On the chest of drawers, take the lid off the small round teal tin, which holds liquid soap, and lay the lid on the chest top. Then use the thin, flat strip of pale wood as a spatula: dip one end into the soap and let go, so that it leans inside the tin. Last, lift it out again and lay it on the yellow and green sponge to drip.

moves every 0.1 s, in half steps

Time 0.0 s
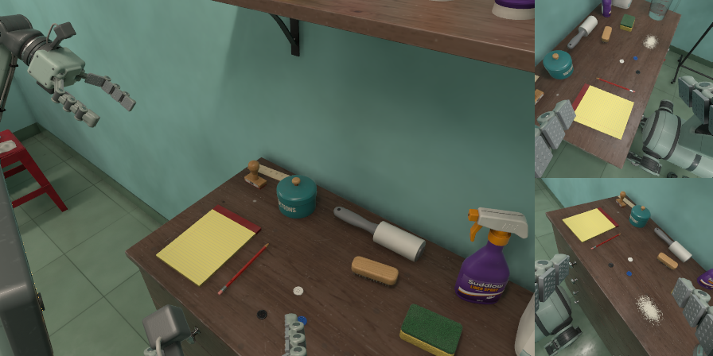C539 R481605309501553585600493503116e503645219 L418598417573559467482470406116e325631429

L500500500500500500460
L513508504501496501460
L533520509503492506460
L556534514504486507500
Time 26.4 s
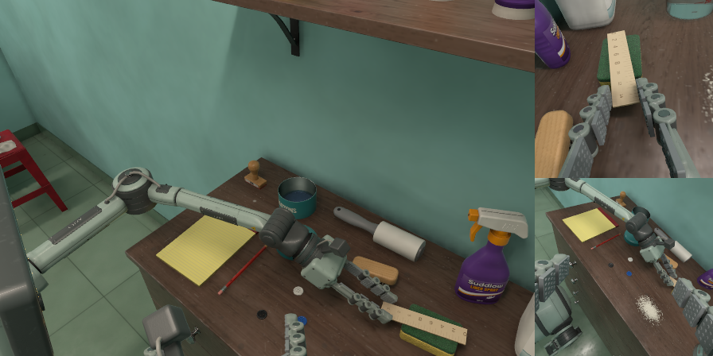C539 R481605309501553585600493503116e503645219 L539676362578551463458497409035e413648420

hold
hold
hold
L497496500
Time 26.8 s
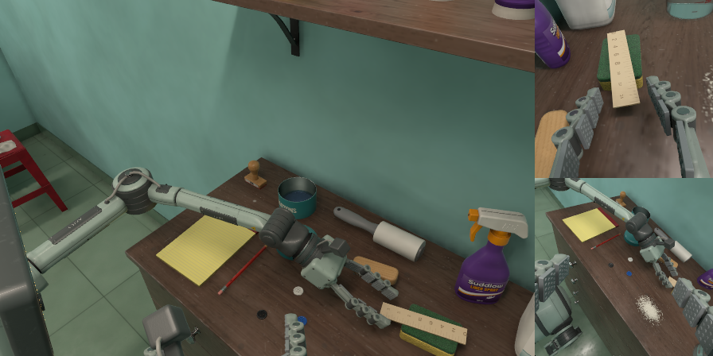C539 R481605309501553585600493503116e503645219 L539676362578551463458497409056e413648420

L490484505
L480470509
L468456511e474468516
L455446510500500500524
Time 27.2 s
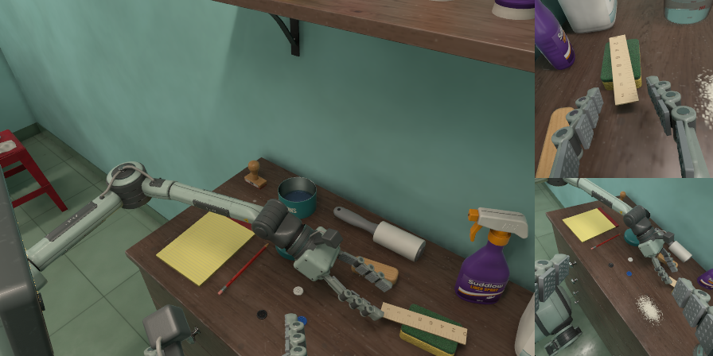C539 R481605309501553585600493503116e503645219 L534670364578551463458497409056e410644422

L441440507
L429440502
L425444498
L426448494
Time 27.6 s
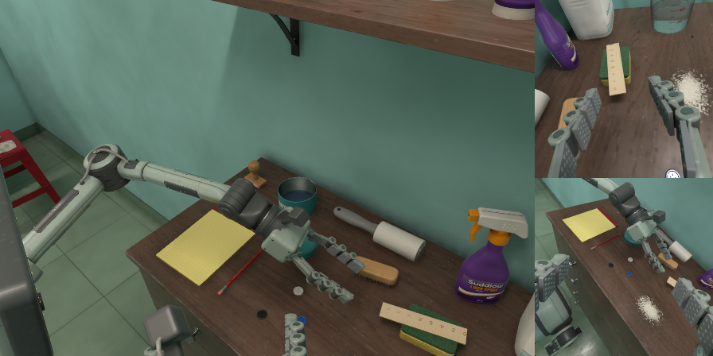C539 R481605309501553585600493503116e503645219 L520657364578551463459498409065e398635428

L438460493
L455470496
L476484496
hold
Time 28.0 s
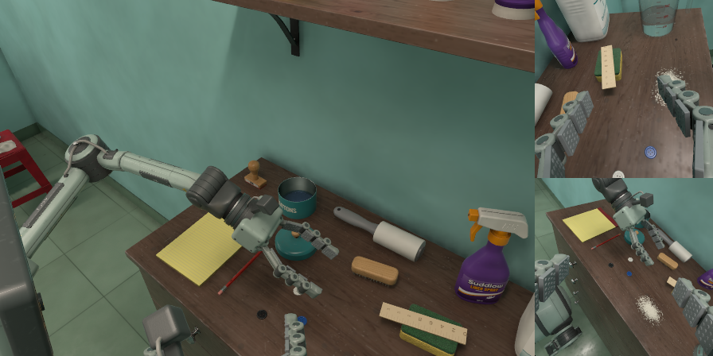C539 R481605309501553585600493503116e503645219 L509650363578551463458498409080e390632430

hold
hold
hold
hold
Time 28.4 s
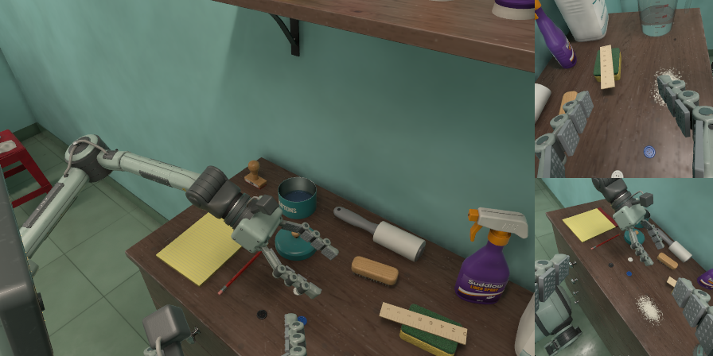C539 R481605309501553585600493503116e503645219 L509650363578551463458498409080e390632430

hold
hold
hold
hold
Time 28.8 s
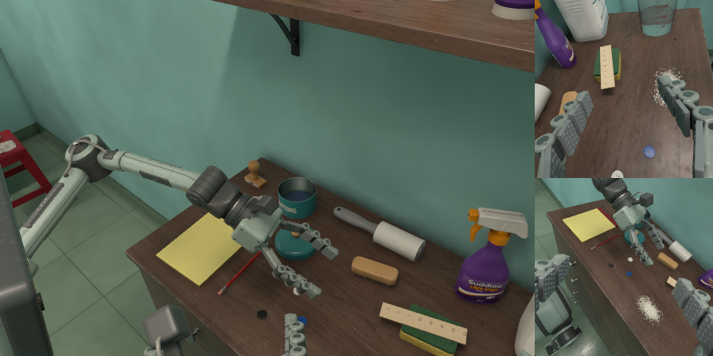C539 R481605309501553585600493503116e503645219 L509651363578551463458498409080e390632430

hold
hold
hold
hold
